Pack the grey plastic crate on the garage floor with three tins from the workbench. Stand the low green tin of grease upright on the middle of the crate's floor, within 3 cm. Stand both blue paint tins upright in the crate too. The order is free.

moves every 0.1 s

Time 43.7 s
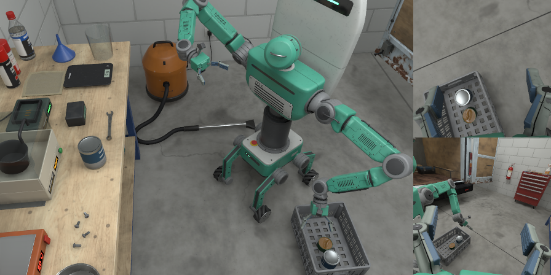C547 R512739563566509425425510435116e486719686 L630884460493580440401500511116e694785478

L467451488498507500500
Re500499499 L467451488497507500500e500484500
L467451489497507501500
L468452490498508501500
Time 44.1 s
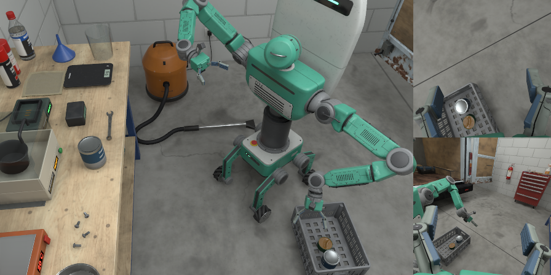C547 R512739563566509425425509435116e486719686 L618867455488578439402500520115e695778478

L467451488497508501500
L467451489497507501500
L466451489498507501500
L467451489498507501500
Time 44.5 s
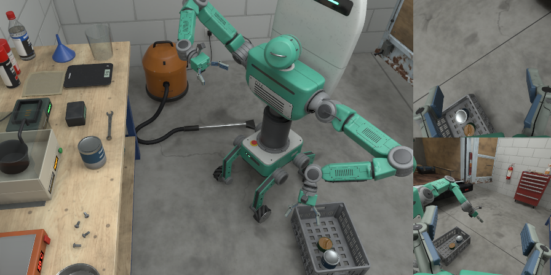C547 R512739563566509425425510435116e486719686 L603845450480576438405500531115e694777478

L467452489497507501500
L467452489497507501500
L467451488498507501500
Re500499499 L467451488498507502500e480510488
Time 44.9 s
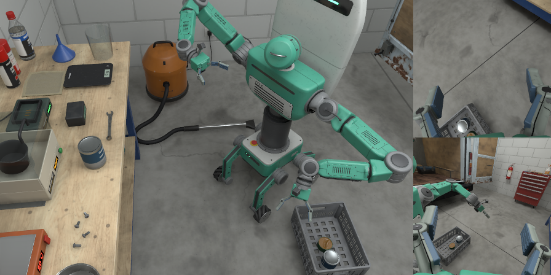C547 R512739563566509425425510435116e486719686 L589826445473574439408500540116e689782475

L467451488498507502500e476505486
L466449487497507501500
L466449487497507501500
L468451488498507502500
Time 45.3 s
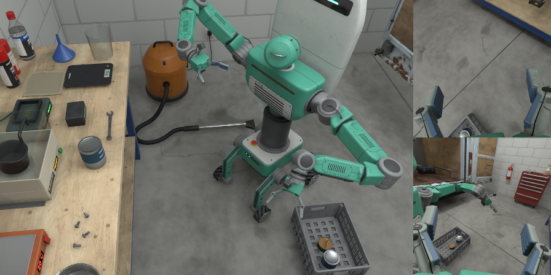C547 R512739563566509425425510435116e486718686 L576807439466572440413500549116e679785469

L469450488498506502500e468495487
L469450488497506501500
L468450487497506501500
L469451487498506502500
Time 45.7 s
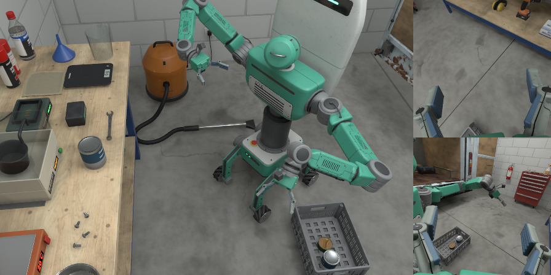C547 R512739563566509425425510435116e486718686 L563787433460570441418500557116e665782464

L469450487498506502500
L470450487498506502500
L470450487498505502500e462480496
L470450486498505501500e461478498
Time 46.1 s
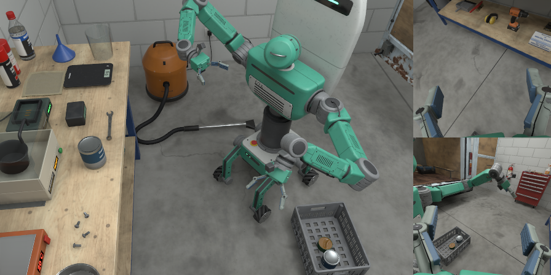C547 R512739563566509425425510435116e486718686 L551767427454568444422499563116e649776461

L470450486498505501500e461475501
L470451486498505502500e459476503
L472450486498503502500
L472451487
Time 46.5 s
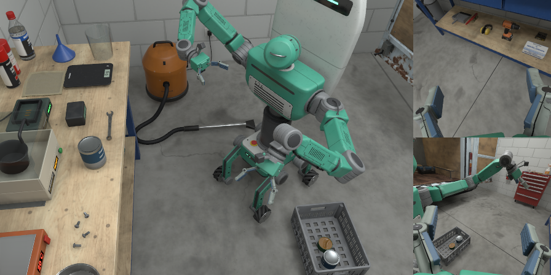C547 R512739563566509425425509435116e487718686 L538748421449567446426499568116e633765462

L476457488
L480465490499500500500
L488477493
L495489497499500501500
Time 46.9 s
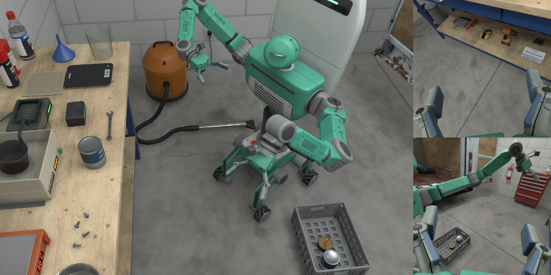C547 R511739563566509425425510435116e486718686 L531736417449567446427500568115e620754466

hold
hold
hold
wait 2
L499498502
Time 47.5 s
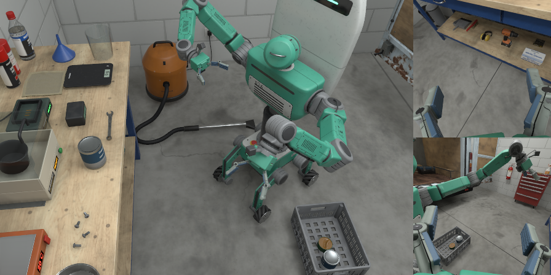C547 R512739563566509425425510435116e487718686 L531736416449566445427499568116e620755466

hold
hold
hold
B501500499
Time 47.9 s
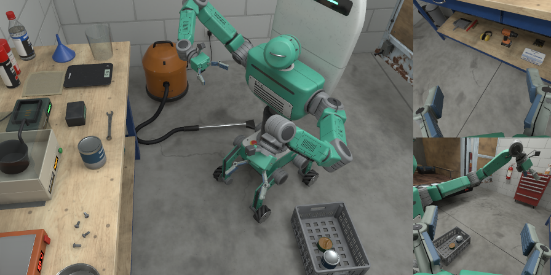C547 R512739563566509425425510435116e487718686 L531736417449566445427499568116e620754467

B504498492
B512495480
L499499502 B521491464
B529487450
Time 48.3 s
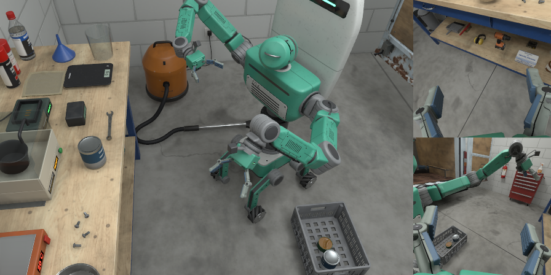C547 R505739566562509422421509439116e486718691 L517736419446566448430499572116e607754464

B535484438
B540481430
B543480425
B543480423
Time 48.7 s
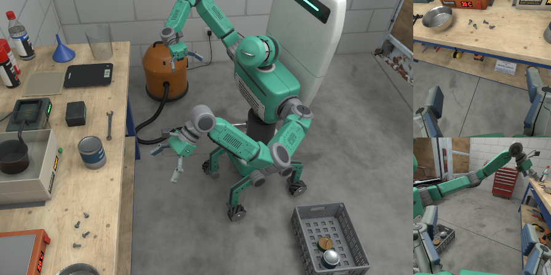C547 R478739584543509410410510458116e487719708 L457736438436566461448499585116e562754462

B542481425
B539482430
B534484439
B527487451
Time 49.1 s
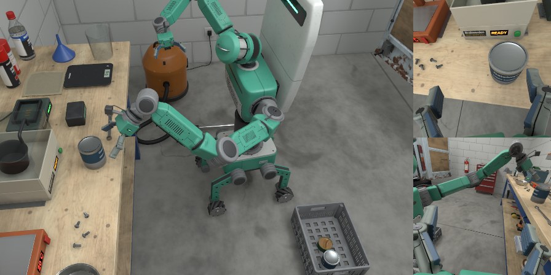C547 R460739602527509404404510474116e491718725 L414736462431567472463500593115e516754469

B520491465
B511496480
hold
hold
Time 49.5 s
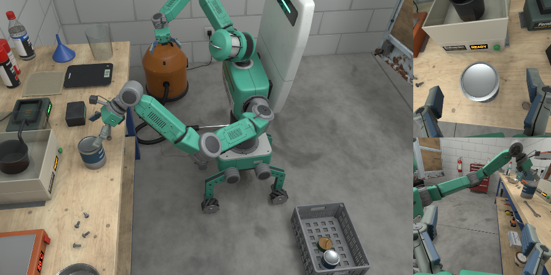C547 R454739611521509403402510480116e493718730 L399735474429566477469500595116e501754473

hold
hold
hold
hold
